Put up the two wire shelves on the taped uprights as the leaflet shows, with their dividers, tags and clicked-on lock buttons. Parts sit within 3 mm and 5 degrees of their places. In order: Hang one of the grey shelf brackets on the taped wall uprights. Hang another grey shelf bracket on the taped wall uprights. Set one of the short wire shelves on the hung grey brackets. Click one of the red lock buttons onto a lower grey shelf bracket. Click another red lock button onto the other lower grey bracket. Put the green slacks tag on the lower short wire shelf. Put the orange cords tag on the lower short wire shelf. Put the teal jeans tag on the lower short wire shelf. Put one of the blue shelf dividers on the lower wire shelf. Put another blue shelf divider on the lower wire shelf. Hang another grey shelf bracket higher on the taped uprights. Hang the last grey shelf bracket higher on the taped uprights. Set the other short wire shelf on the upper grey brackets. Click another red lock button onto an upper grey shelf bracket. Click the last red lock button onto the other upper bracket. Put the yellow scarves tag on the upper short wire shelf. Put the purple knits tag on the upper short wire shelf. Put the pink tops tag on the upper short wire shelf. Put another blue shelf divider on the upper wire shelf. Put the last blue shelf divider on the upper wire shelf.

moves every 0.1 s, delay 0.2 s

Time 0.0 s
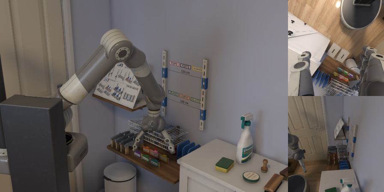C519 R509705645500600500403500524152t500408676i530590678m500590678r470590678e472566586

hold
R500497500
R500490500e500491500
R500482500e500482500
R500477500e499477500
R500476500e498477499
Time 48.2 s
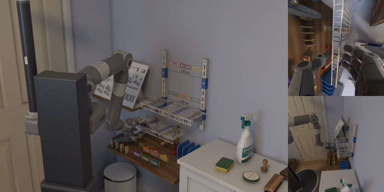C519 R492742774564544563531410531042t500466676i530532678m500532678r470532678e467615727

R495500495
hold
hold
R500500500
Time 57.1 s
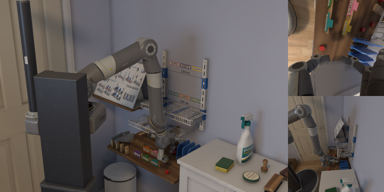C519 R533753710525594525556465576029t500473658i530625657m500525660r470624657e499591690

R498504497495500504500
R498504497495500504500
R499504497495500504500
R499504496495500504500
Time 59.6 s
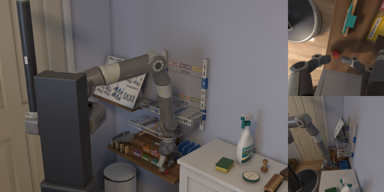C519 R531771704500600500559500581028t500473658i530625657m500525660r470624657e510608681

R500509500
R500505500
hold
hold
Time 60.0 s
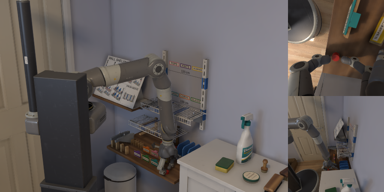C519 R531775704500600500559500581028t500473658i530625657m500525660r470624657e510612682

hold
R500500500t500503500m500495500
R500501500
Rt500504500m500495500
R500500500t500504500m500495500
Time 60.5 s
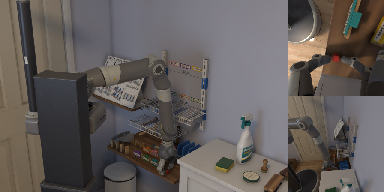C519 R530775704500600500559500581025t500474658i530625657m500522660r470624657e510612682

Rm500495500
Rt500500499m500498499
Rt500501498i500497502m500495497r500496503
R500499500i500495504r500493506
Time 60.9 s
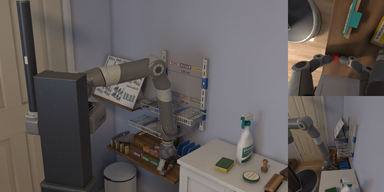C519 R531775704500600500559500581018t500477658i530625657m500518661r470624657e510612682

R500492500t500504499i500495504m500495498r500493506
R500483500i500493506r500494505
R499475502500500499500t500504499i500493505m500496499r500494504
R498468504499499498500t500505498i500493505m500494498r500495504
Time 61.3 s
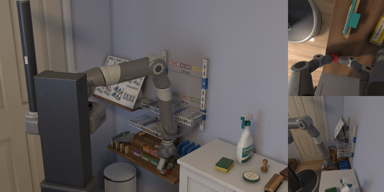C519 R531771704500600500559500581016t500477658i530619662m500517660r470617663e509608681

R492461510498496497500i500494504m500493497r500494504
R486456515498493495500t500506497i500494504m500491496r500494504
R481454519497492494500i500493504
R478455521497491493500t500507496i500493504m500490495r500495503
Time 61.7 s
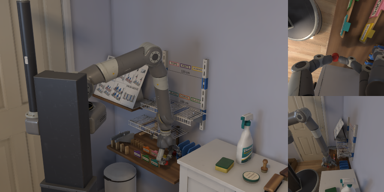C519 R526752709507600498553498585016t500478658i530610668m500517660r470609669e501592688

R477456521497490493500i500494503m500489495r500495503e453460527
R477456521497490493500t500508496i500495503m500488494r500494503
R477456521497490493500i500495503r500494503
R476456521497490493500t500509495i500495503m500487493r500494503
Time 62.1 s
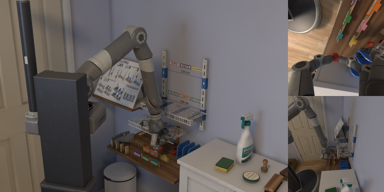C519 R517733718518598497539496592015t500478658i530602672m500517660r470603672e481573700

R476457520498491493500i500495503r500494503
R477457520498491494500
R479456521499490495500i500497501r500497502
R481456523499490496500
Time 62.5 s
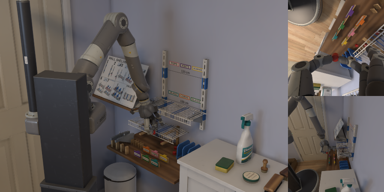C519 R507713728528596498525495597015t500478658i530597675m500517660r470597675e458559703

R486459528499490498500
R492463535498490500500
R502470541498491503500
R508477547498491505500
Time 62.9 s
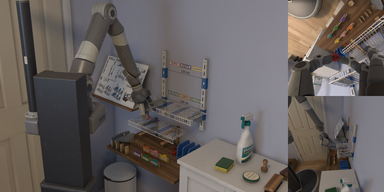C519 R502697739531595501511496599015t500478658i530595676m500517660r470596676e450548695

R512483550497491506500
R514487551497491507500
R515490551498490507500
R516492551498490508500i500499501
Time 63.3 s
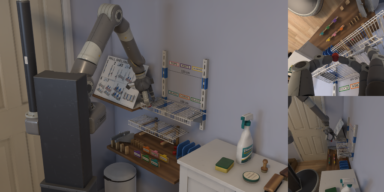C519 R507688763521598500496501600015t500478658i530595676m500517660r470596676e460553696

R516493550498490508500
R515493549499490508500
R512494547500490507500
R508496543501490506500
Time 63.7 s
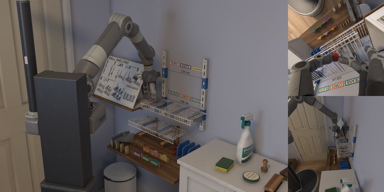C519 R513685782510599499482503598015t500478658i530595676m500517660r470596676e471568704

R503498534501492505500
R499501524501494504500
R499507512
R500512503
